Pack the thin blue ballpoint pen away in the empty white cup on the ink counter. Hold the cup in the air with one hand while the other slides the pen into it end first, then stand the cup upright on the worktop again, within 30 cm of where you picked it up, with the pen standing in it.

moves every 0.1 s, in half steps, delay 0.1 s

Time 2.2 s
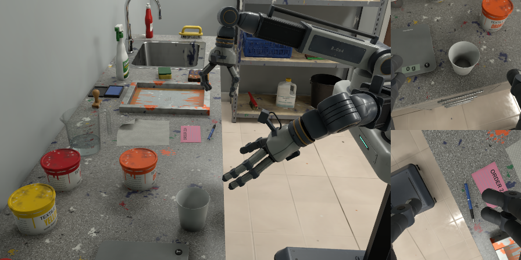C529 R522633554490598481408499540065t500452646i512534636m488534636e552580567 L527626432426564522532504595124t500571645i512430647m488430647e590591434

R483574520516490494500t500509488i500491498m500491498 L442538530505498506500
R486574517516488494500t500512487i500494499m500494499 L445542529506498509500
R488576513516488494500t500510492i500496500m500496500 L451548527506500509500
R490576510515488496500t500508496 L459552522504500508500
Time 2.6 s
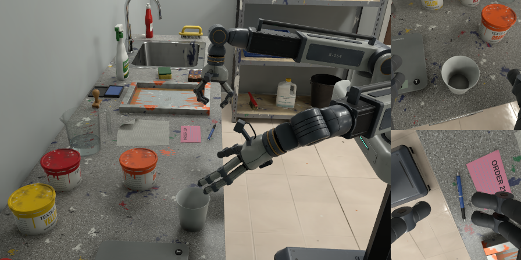C529 R518649558496600491405499533041t500465633i512523631m488523631e545592566 L514634438423559524531502595124t500571646i512430647m488430647e581600437

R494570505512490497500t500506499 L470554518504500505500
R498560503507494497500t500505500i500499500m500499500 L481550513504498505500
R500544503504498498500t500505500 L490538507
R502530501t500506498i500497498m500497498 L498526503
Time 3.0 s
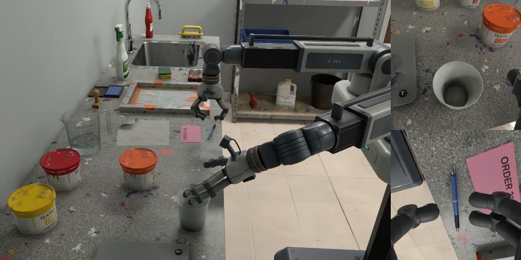C529 R516665560500600499403500526030t500475629i512521631m488521631e542605563 L507645442421555525531500595124t500571646i512430647m488430647e576611439

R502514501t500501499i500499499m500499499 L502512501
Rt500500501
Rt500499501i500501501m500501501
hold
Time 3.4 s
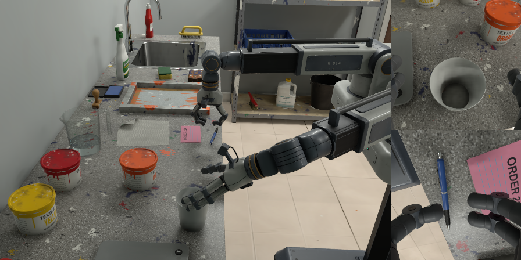C529 R516669560500600500403500526025t500478629i512520630m488520630e541609562 L506649442420555525530500595124t500571646i512430647m488430647e576614440

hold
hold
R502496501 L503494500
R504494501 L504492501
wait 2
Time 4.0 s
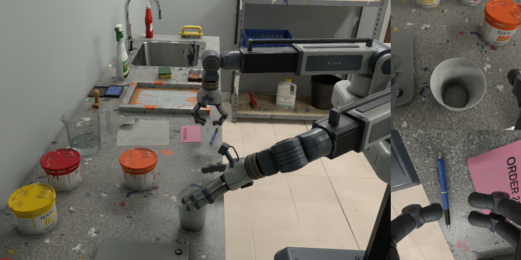C529 R516669560500600500403500526025t500478629i512521631m488521631e541608563 L506649442420555525530500595124t500571646i512430647m488430647e576614440

hold
R504498488 L498512503t500495500i500504500m500504500
R508502476500498500500 L493530507t500494500i500505500m500505500
R513518465 L490556507500502500500
